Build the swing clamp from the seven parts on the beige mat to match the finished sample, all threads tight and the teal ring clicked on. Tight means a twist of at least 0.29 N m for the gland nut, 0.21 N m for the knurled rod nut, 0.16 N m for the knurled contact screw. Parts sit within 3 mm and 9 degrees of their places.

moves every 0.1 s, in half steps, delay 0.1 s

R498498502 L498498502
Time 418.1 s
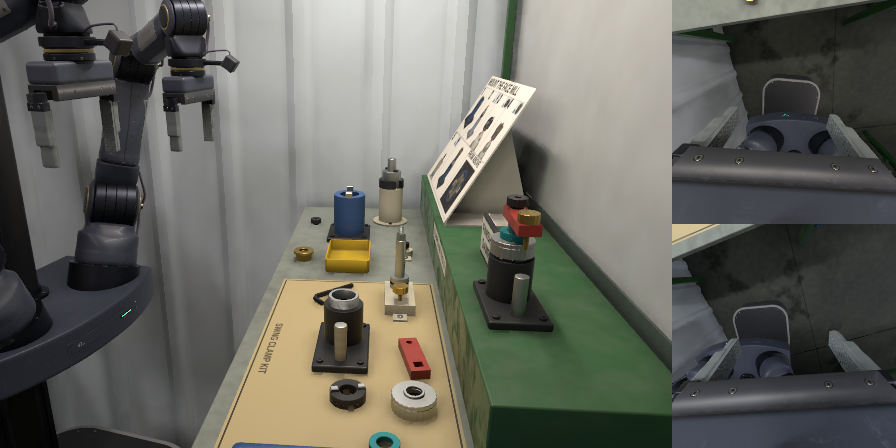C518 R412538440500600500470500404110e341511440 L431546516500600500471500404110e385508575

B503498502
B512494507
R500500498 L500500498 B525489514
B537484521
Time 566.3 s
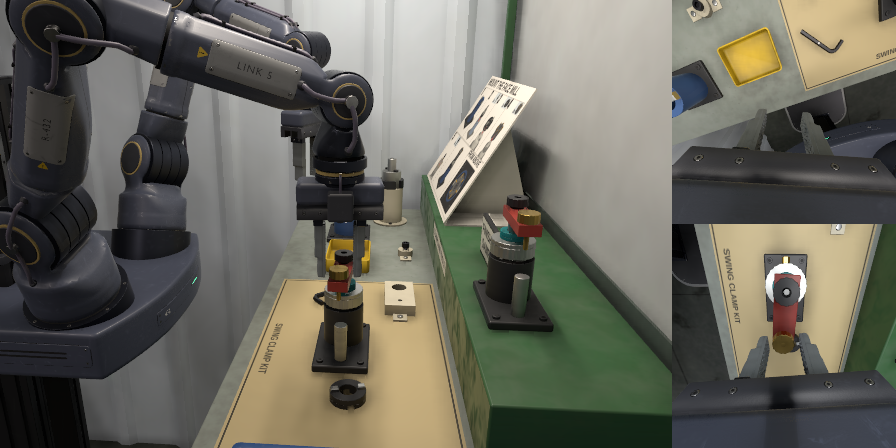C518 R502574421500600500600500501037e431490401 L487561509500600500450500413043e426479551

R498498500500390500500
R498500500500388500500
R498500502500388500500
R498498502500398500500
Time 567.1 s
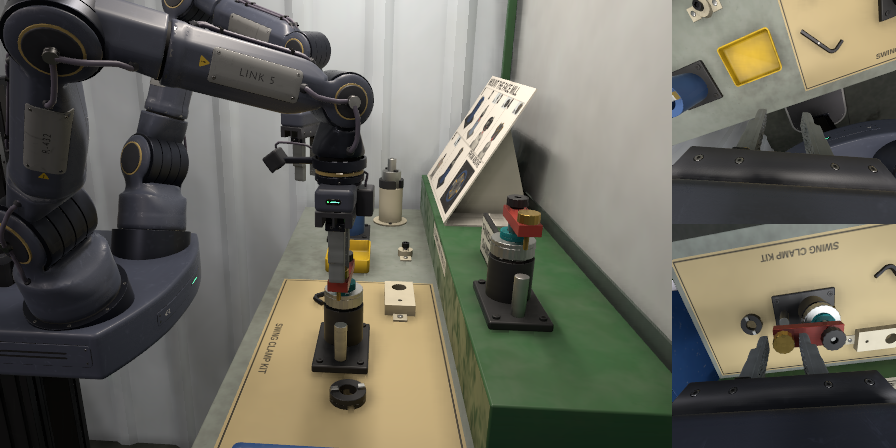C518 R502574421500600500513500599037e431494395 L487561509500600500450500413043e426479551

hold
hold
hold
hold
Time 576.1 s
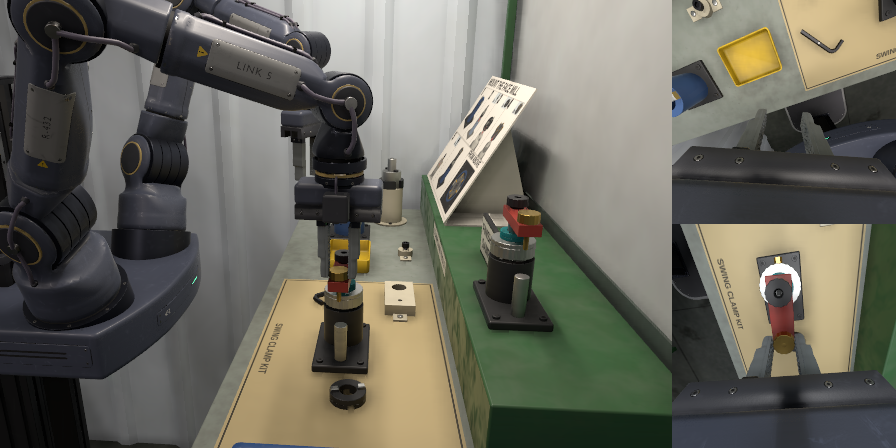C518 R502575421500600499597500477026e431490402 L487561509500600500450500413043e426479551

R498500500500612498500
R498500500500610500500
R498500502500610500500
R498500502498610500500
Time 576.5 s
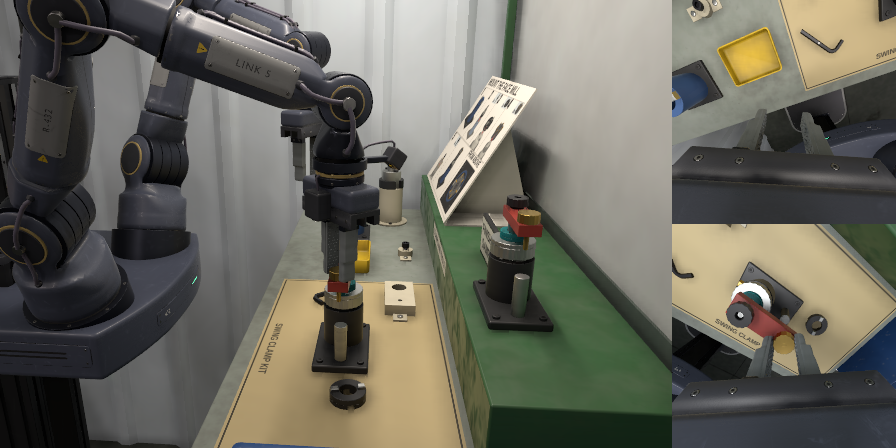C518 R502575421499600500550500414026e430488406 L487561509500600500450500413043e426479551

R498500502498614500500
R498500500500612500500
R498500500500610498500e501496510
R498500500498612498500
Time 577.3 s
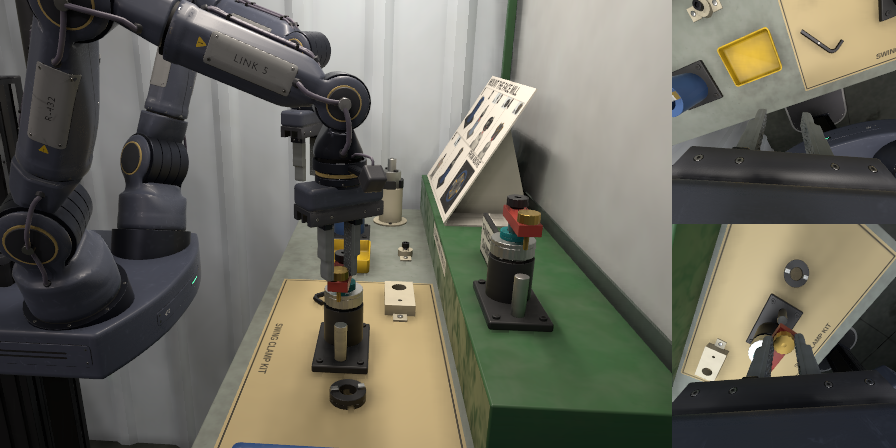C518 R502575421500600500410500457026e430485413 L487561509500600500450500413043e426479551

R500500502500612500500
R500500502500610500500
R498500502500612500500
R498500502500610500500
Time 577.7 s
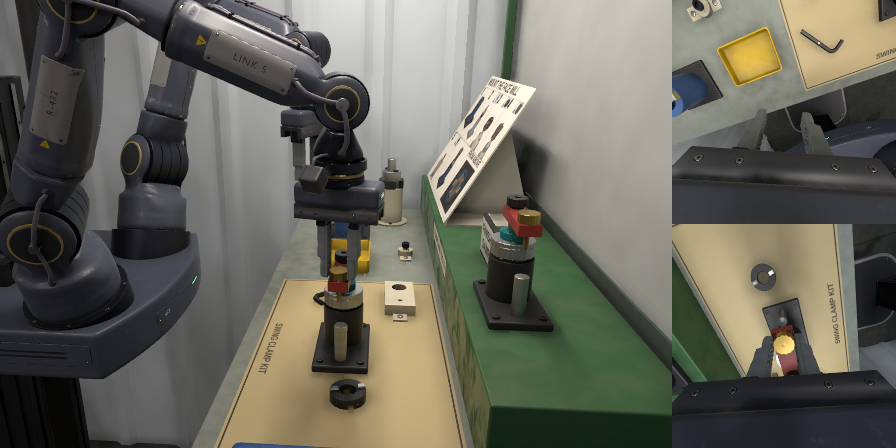C518 R502575421500600500407499536026e431484418 L487561509500600500450500413043e426479551

R498500502500612500500
R498500502500604500514
R498500500500566500511
R498500500500524500500
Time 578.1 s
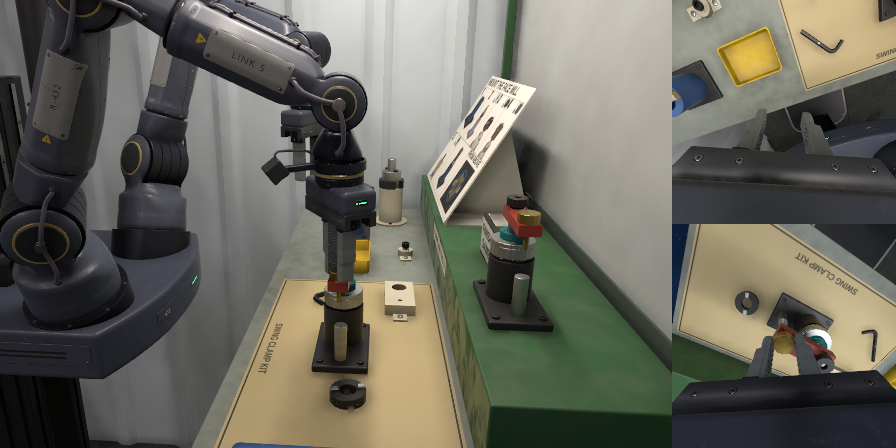C518 R502575421500600501458499591026e431483422 L487561509500600500450500413043e426479551

hold
hold
hold
R498498502498494500500
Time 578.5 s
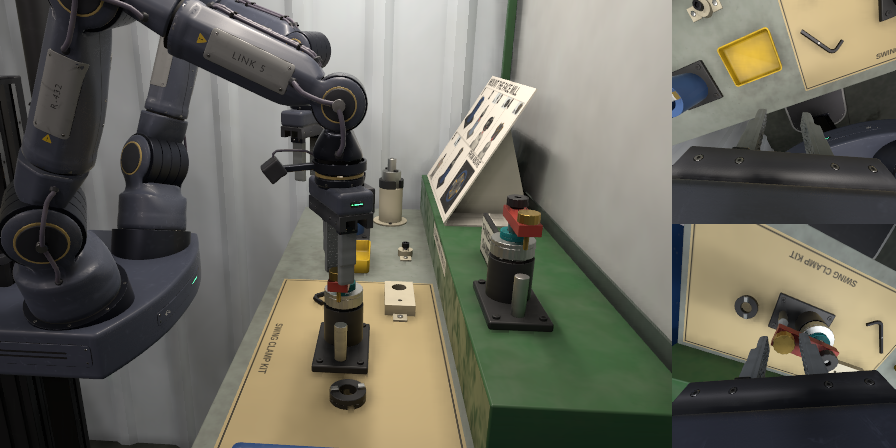C518 R502575421500600501462499593037e431483423 L487561509500600500450500413043e426479551

R498498502500460500500
R498498502500420500500
R498498498500400500500
R498498500500400500500
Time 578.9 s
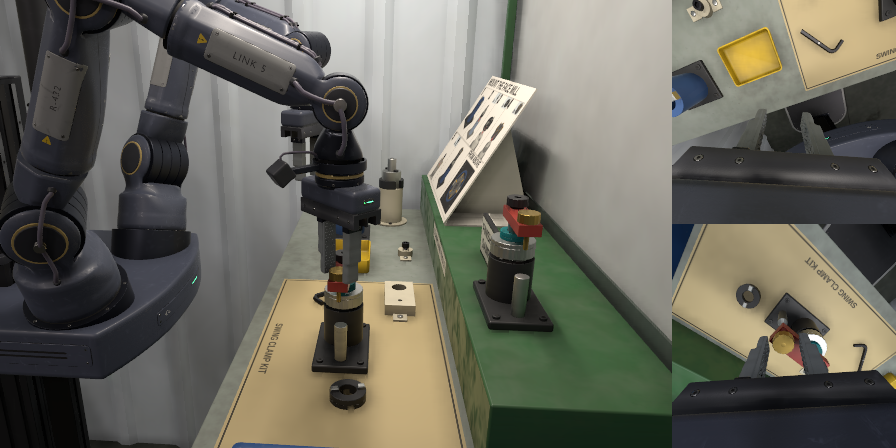C518 R502575422500600500430500572037e431483421 L487561509500600500450500413043e426479551

R498498500500398500500
R498498500500398500500
R498500500502398500500
R498500502502398500500
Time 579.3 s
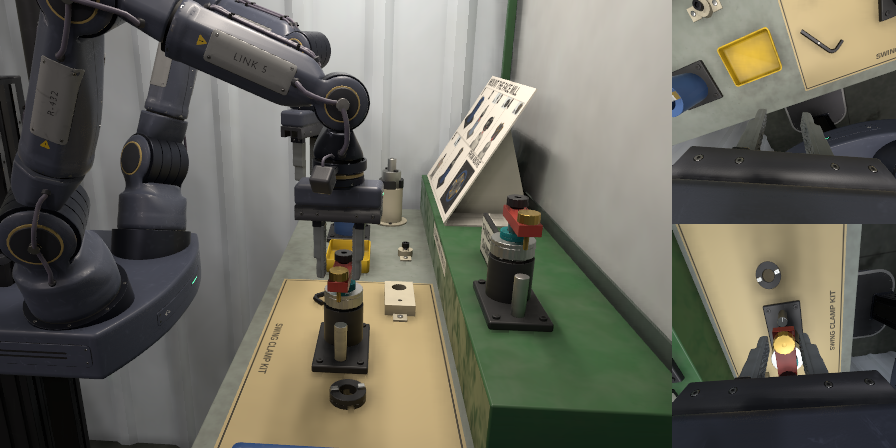C518 R502575421500600500400500504037e430484417 L487561509500600500450500413043e426479551

R498498500500402500500
R498498502500398500500e501508476
R498498502500400500500
R498498500500398500500
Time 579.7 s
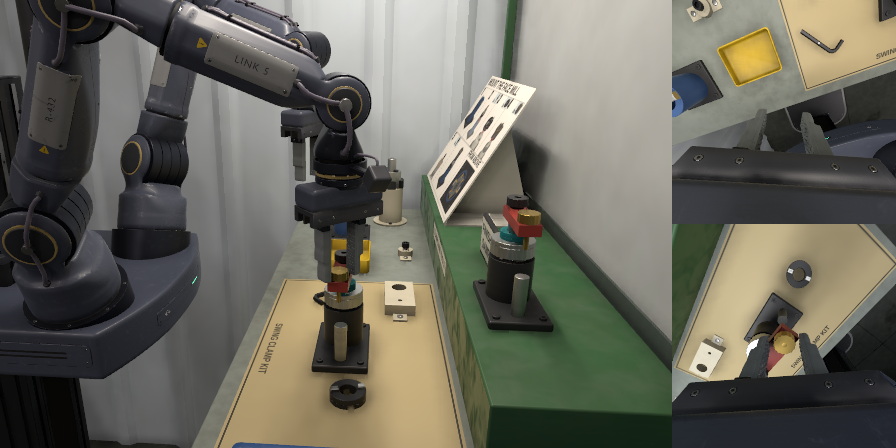C518 R502575422499600500423500436037e430485413 L487561509500600500450500413043e426479551

R498498500500398500500
R498498500500404500500
R498500500500440500500
R498500500500478500500
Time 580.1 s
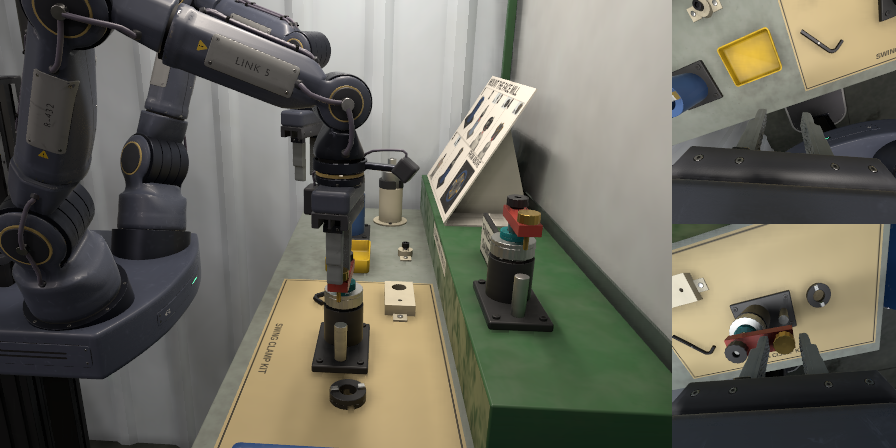C518 R502575421499600500482500402037e430487409 L487561509500600500450500413043e426479551

hold
R498498502500500500463
hold
hold
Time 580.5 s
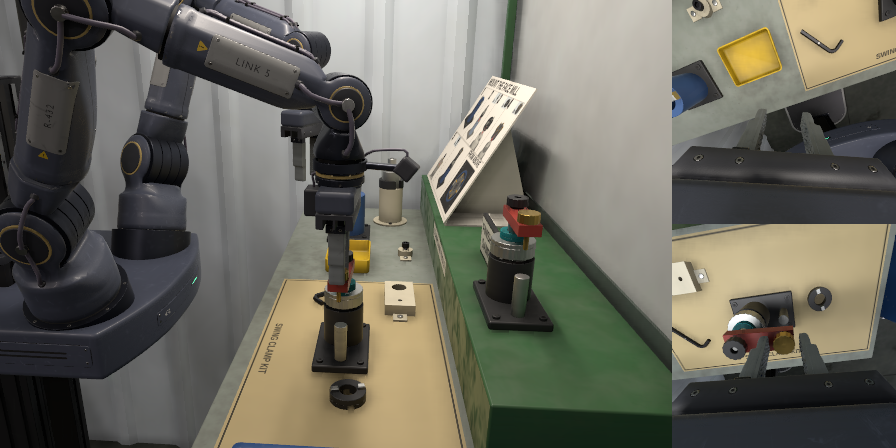C518 R502575421499600500487500401036e430487409 L487561509500600500450500413043e426479551

hold
hold
hold
R498498500500524500500
R498498500500546500500
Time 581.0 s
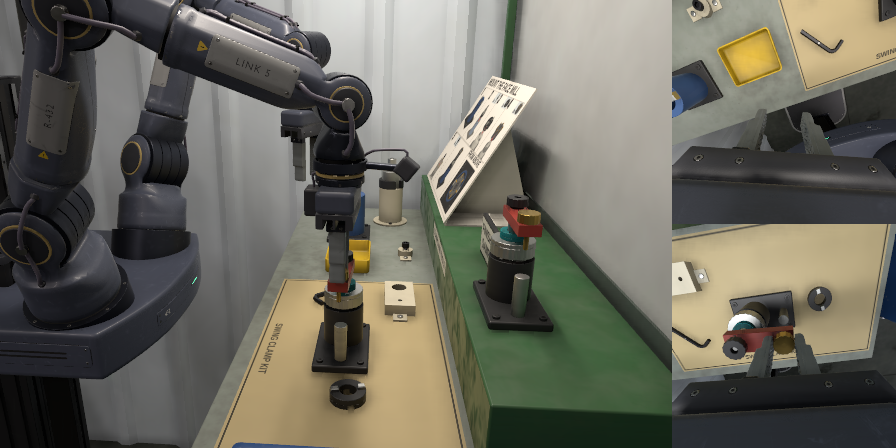C518 R502575421499600500485500401026e431487409 L487561509500600500450500413043e426479551

R498498502500554500500
R498498502500552500500
R498498502500552500500
R498498502500552500500
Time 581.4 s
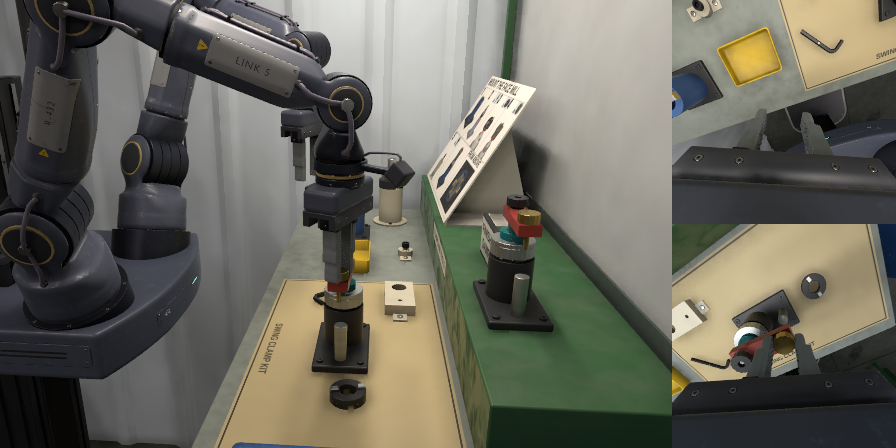C518 R502575421499600500453500412026e431486411 L487561509500600500450500413043e426479551

R498498500500554500500
R498498500500554500500
R498498500500552500500
R498498502500552500500
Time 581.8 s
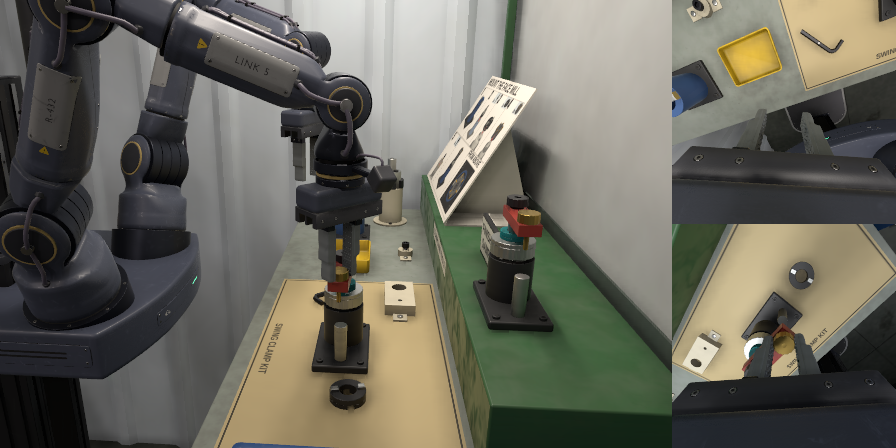C518 R502575421499600500420499441026e431486412 L487561509500600500450500413043e426479551

R498498502500554500500
R498498502498554500500
R498498502498552500500
R498498500500554498500
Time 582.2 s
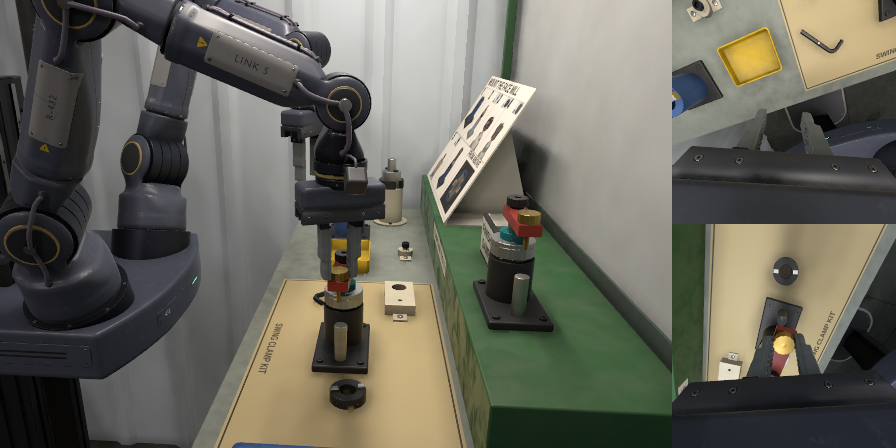C518 R502575421499600500403499477026e430485415 L487561509500600500450500413043e426479551

R498498500500554500500
R498498502500552500500
R498498502500538500500
R500498500500526500500
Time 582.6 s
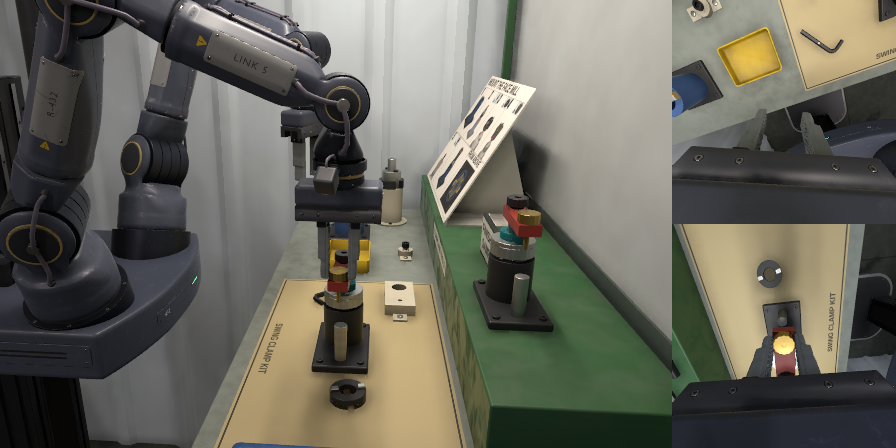C518 R502575421499600500401499514025e430484417 L487561509500600500450500413043e426479551

R500498500500520500500
R498498502500492500500
hold
R496498502500492500500
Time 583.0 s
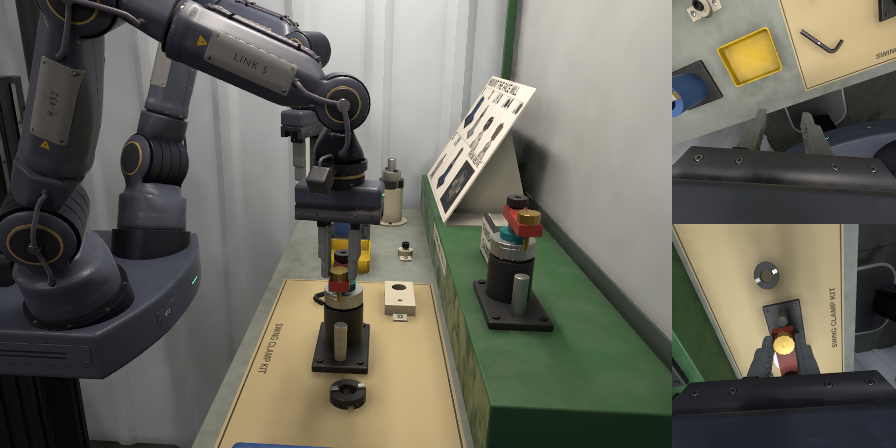C518 R502575421500600500402499520025e431484417 L487561509500600500450500413043e426479551

hold
hold
R496498502500514500500
R496498502500528500500
R498498502500536500500
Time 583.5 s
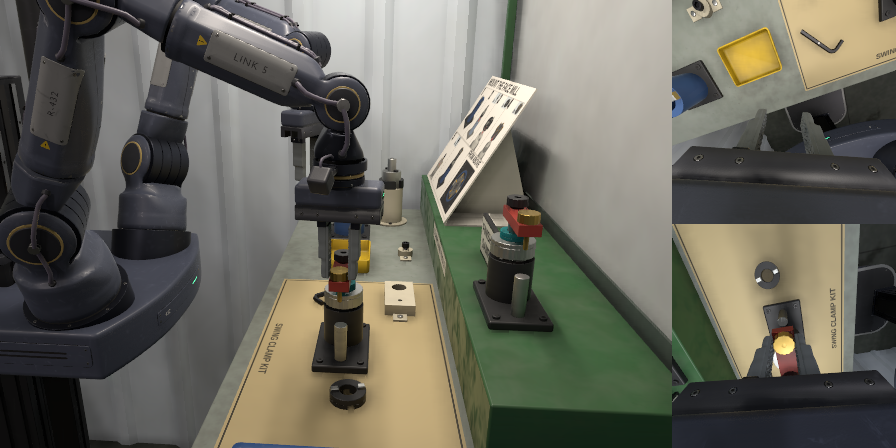C518 R502575421499600500402499521025e430484417 L487561509500600500450500413043e426479551

R498498500500540500500
R498498500500540500500
R498498500500538500500
R498498500500540500500
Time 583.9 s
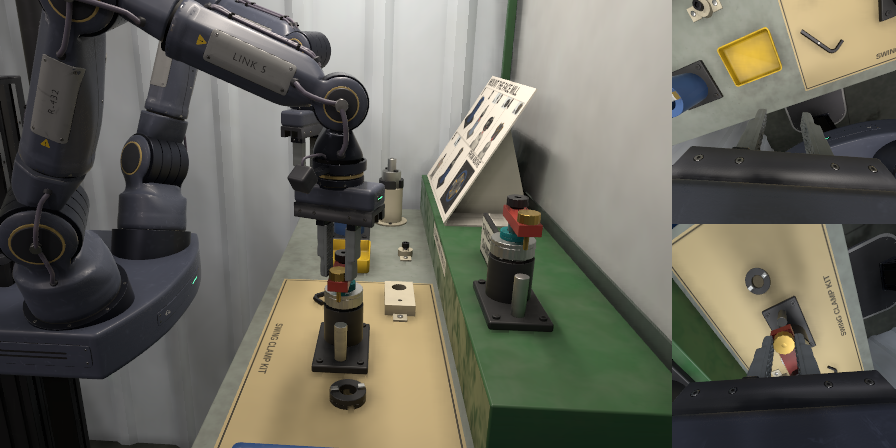C518 R502575422500600500411499545026e430484419 L487561509500600500450500413043e426479551

R498498500500538500500
R498498500500524500500
hold
hold
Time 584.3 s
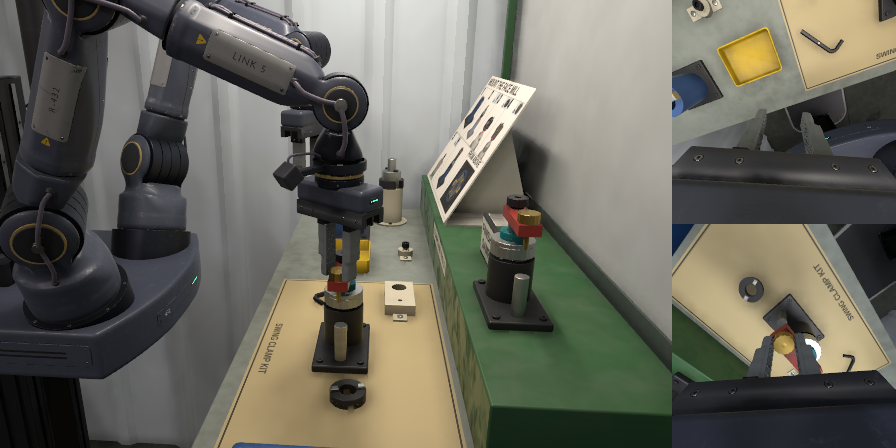C518 R502575422499600501424499565026e431484420 L487561509500600500450500413043e426479551

R498498500500498500500
R500498500500496500500
R500498500500492500500
R500498500498490500500
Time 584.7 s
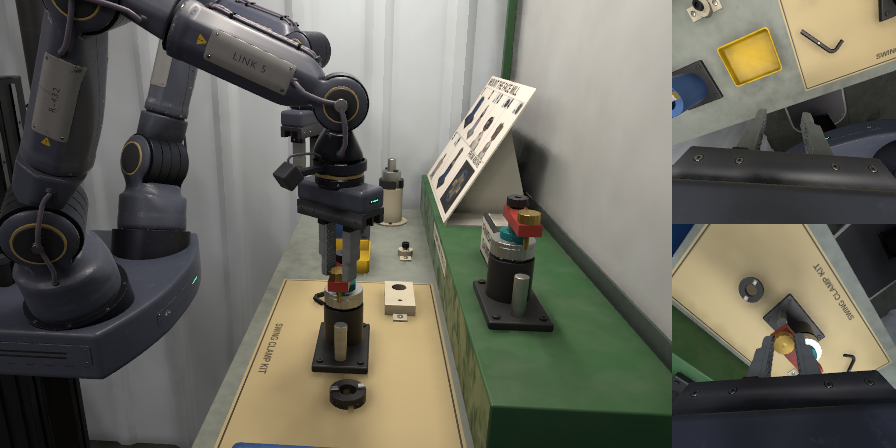C518 R502575421499600501424499565026e431484420 L487561509500600500450500413043e426479551

R500498500498490500500
R500498500500492500500
hold
hold
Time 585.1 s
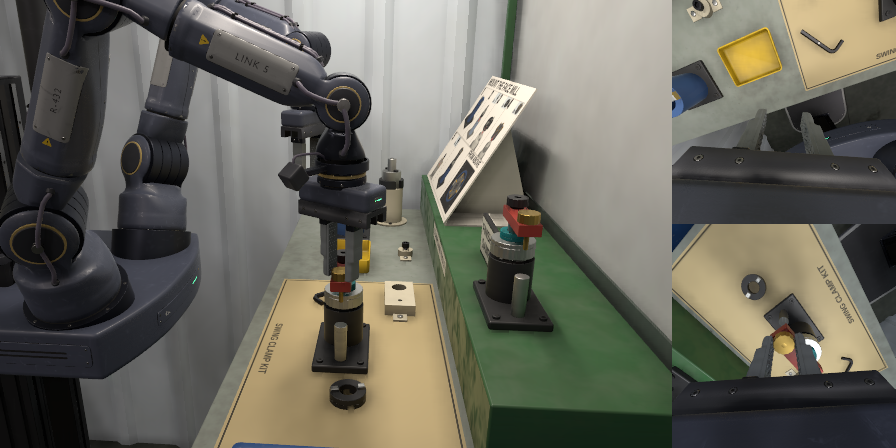C518 R503575421500600500420499560026e431484420 L487561509500600500450500413043e426479551

R496498502
hold
R496498502500500500516
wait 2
R498498502500498500500
R498498500
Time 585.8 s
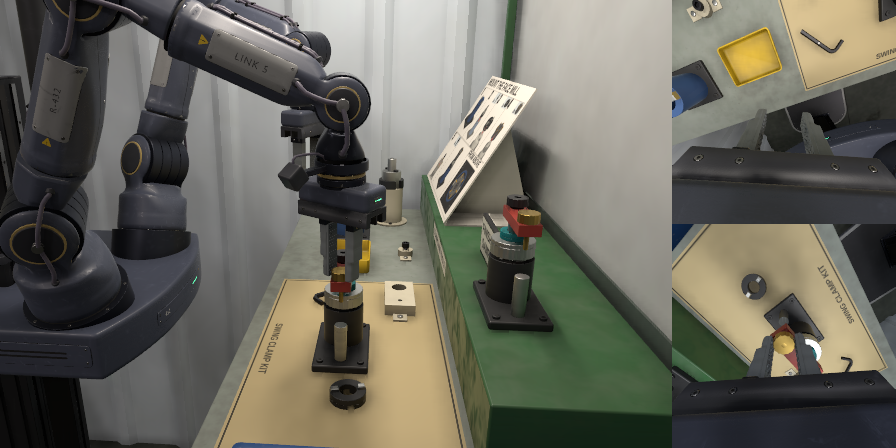C518 R503575421500600500420500560031e431484420 L487561509500600500450500413043e426479551

hold
R498498500
R498492502500496500500
R496486503500490500504
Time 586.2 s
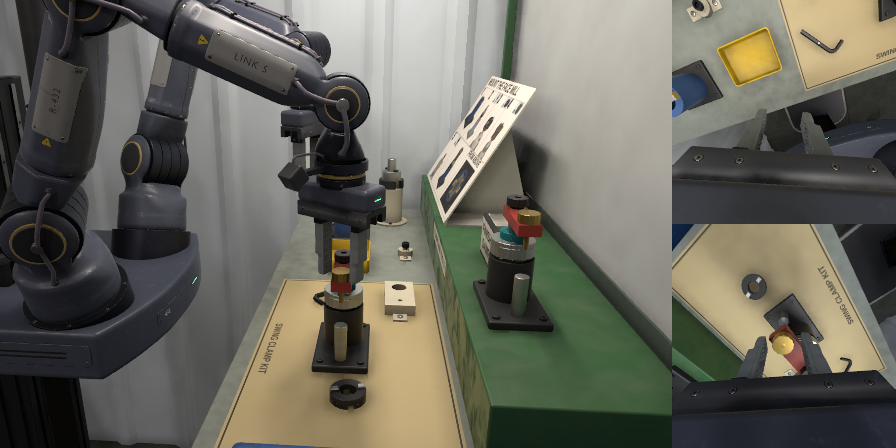C518 R503575421500600500420500559042e431484420 L487561509500600500450500413043e426479551

R491480505500478500500
R489474505500466500510
R485470508500450500500
R481468510500436500516
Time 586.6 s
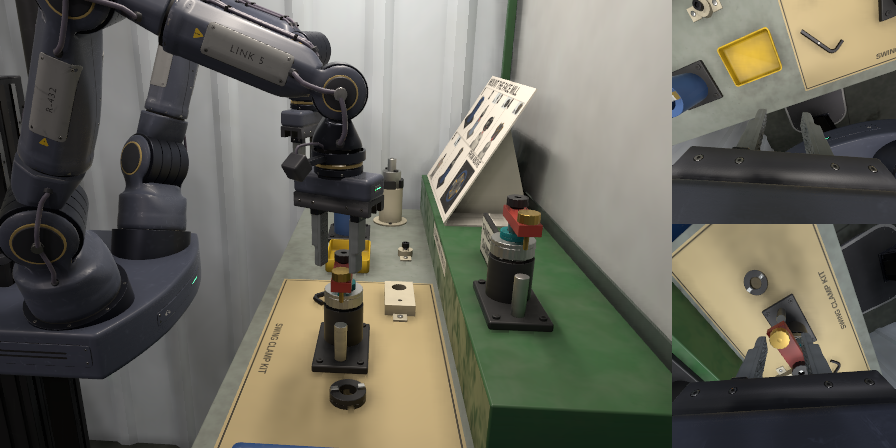C518 R502571422500600500411500547042e429483419 L487561509500600500450500413043e426479551

R478470512500426500500
R478472514500422500507
R478472514500420500500
R476472511500422500506
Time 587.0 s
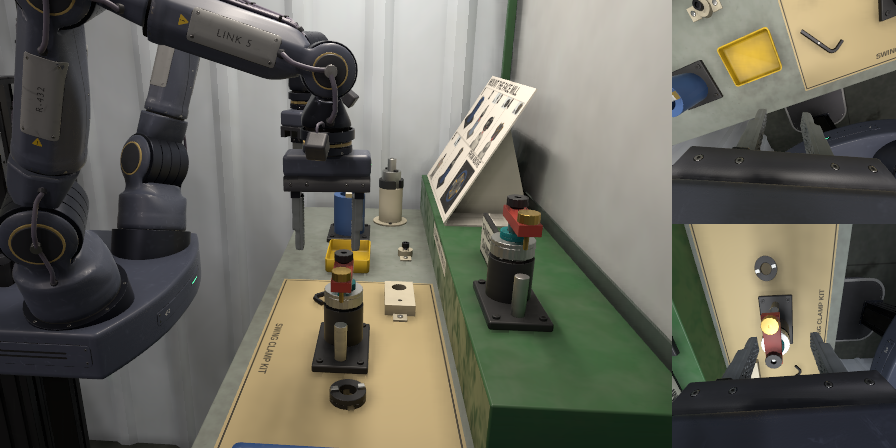C518 R498565425500600500400500496065e423482416 L487561509500600500450500413043e426479551

R476474513500422500500
R476474513500422500507
R478472514500420500500
R478472514500422500506
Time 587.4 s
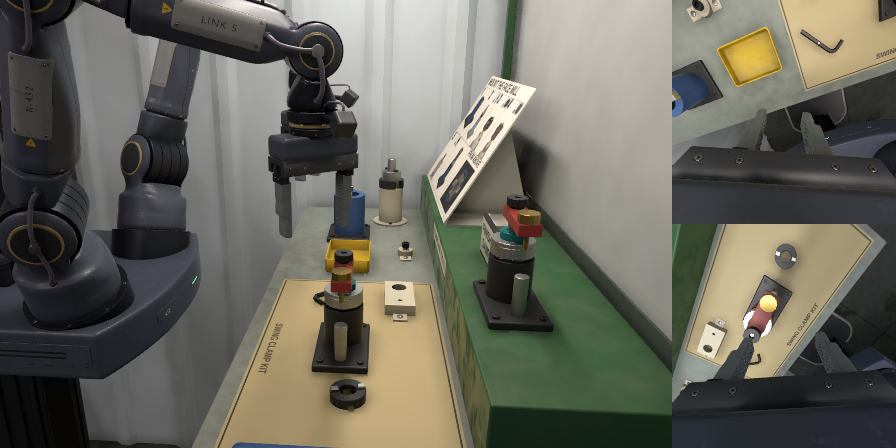C518 R493559427500600500419500442078e418481414 L487561509500600500450500413043e426479551

R478474514500422500500
R478474512498426500504
R481476510498434500500
R485482508500448502500
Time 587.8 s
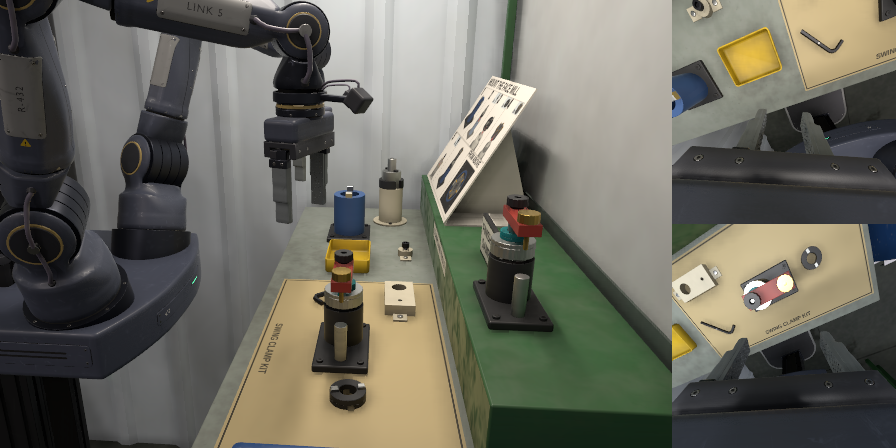C518 R489554430500600500463500407088e414480412 L487561509500600500450500413043e426479551

R489488507500464502500
R491492505500478500500
R494494503500490500500
R498496502500496500503
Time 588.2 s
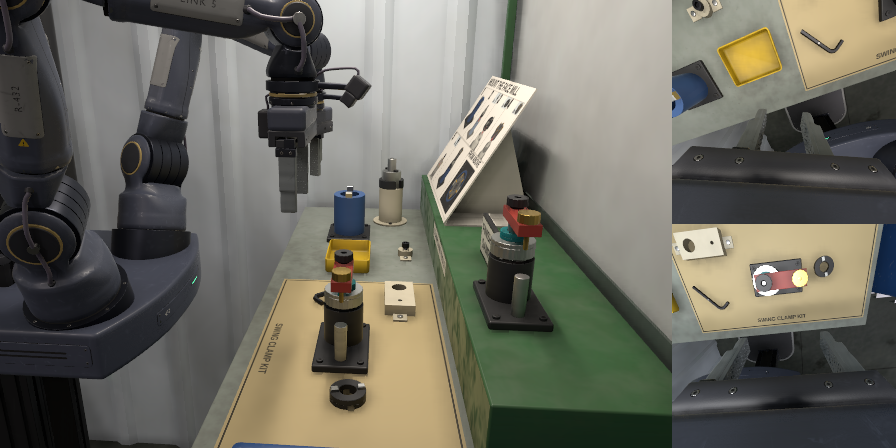C518 R487551431500600499492499400088e412480411 L487561509500600500450500413043e426479551

hold
R498500500
hold
hold
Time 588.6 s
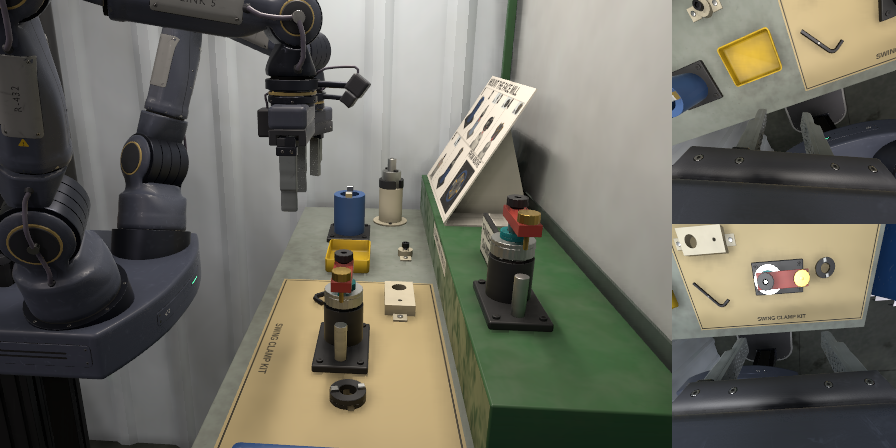C518 R487551431500600499494499400091e412480411 L487561509500600500450500413043e426479551

hold
hold
hold
hold
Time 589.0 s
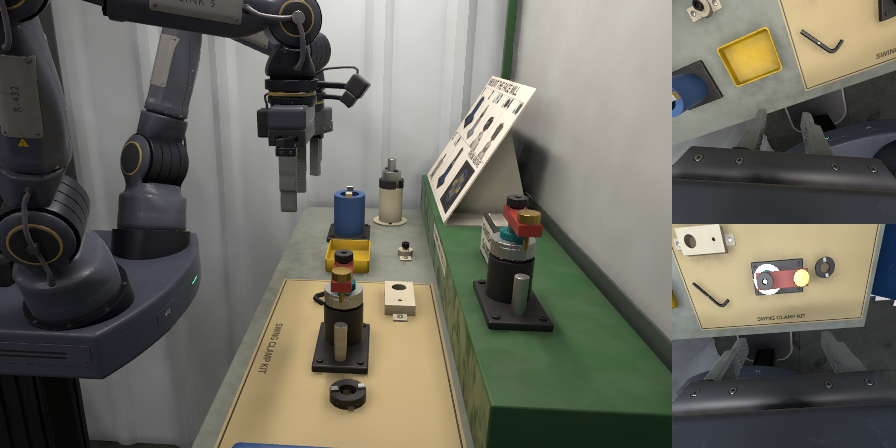C518 R487551431500600499493499400091e412480411 L487561509500600500450500413043e426479551

hold
hold
hold
hold
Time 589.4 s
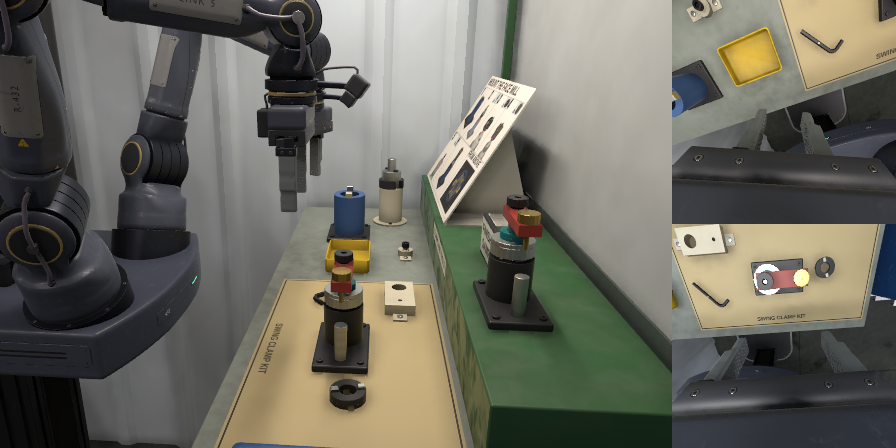C518 R487551431500600499493499400091e412480411 L487561509500600500450500413043e426479551

done
